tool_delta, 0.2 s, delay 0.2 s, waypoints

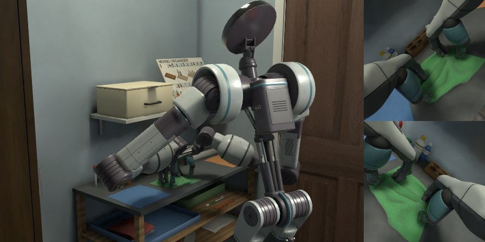R 17 697 2114, 0 100 1, -88 0 48, 34, tips 22 32 153, 30 87 155, 6 85 154. L -68 697 1997, 0 100 -1, 53 -1 -85, 40, tips 22 -28 153, 30 -88 155, 6 -88 155. Base. Camera 718, 0 19 98, 100 0 0

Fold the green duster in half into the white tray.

R500499504501500500499t500500500i500496499m500500500 L500500504500500501499t500499500i500501500m500502500 B500500500
